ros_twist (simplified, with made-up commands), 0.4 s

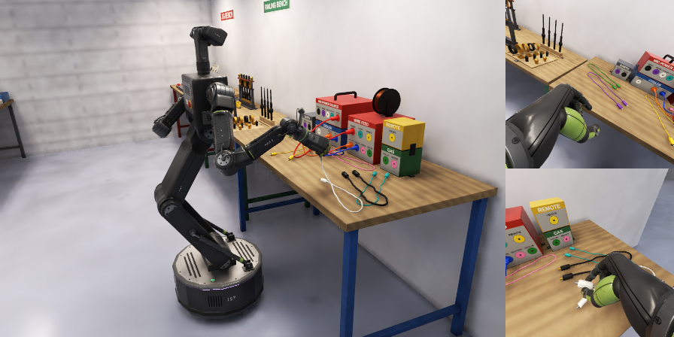R 411 -455 957, 46 44 -77, 68 -73 -1, 3, tips 15 34 124, 16 59 125, 7 45 63, -10 43 56, -22 42 51. L 162 441 970, 54 -61 -58, -75 -67 0, 19, tips 14 -23 124, 15 -71 125, 6 -43 74, -10 -40 66, -21 -39 59. Base. Camera -385 -1796 1457, 31 89 -34, 94 -35 -5

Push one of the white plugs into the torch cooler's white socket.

right_twist: {linear: {x: 0.036, y: 0.003, z: 0.115}, angular: {x: -0.03, y: 0.04, z: -1.23}}
right_gripper: {position: 0.000}
right_thumb: {thumb_x: 0.005, thumb_y: 0.016, thumb_z: -0.013}
right_index: {index_x: 0.005, index_y: -0.015, index_z: -0.013}
right_middle: {middle_x: 0.000, middle_y: 0.000, middle_z: 0.000}
right_ring: {ring_x: 0.000, ring_y: 0.000, ring_z: 0.000}
right_little: {little_x: 0.000, little_y: 0.000, little_z: 0.000}
left_twist: {linear: {x: 0.000, y: 0.000, z: 0.000}, angular: {x: 0.00, y: 0.00, z: 0.00}}
left_gripper: {position: 0.019}
left_thumb: {thumb_x: 0.000, thumb_y: 0.000, thumb_z: 0.000}
left_index: {index_x: 0.000, index_y: 0.000, index_z: 0.000}
left_middle: {middle_x: 0.000, middle_y: 0.000, middle_z: 0.000}
left_ring: {ring_x: 0.000, ring_y: 0.000, ring_z: 0.000}
left_little: {little_x: 0.000, little_y: 0.000, little_z: 0.000}
cmd_vel: {linear: {x: 0.000, y: 0.000}, angular: {z: 0.000}}
